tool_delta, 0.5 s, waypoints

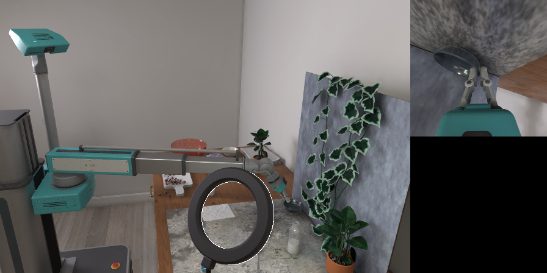R 380 762 1249, 54 84 -4, -42 31 86, 3. Camera 794, 0 34 94, 100 0 0

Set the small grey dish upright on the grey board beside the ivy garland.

R501500501499502500519
